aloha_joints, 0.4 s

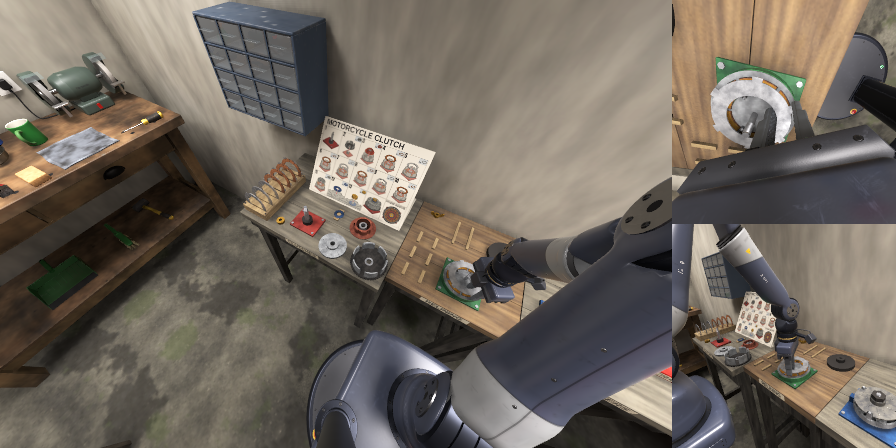R joints 6 35 110 0 35 52, 411 -37 53, 0 0 -100, -86 -52 0, 25. Torso joints 520. Base. Camera 3 192 715, 49 31 -81, 53 -85 0
[0.108, 0.614, 1.919, 0.007, 0.610, 0.915, 0.23, 0.520, 0.000, 0.000, 0.000]

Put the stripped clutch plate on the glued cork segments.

[0.110, 0.643, 1.923, 0.008, 0.576, 0.912, 0.15, 0.520, 0.000, 0.000, 0.000]
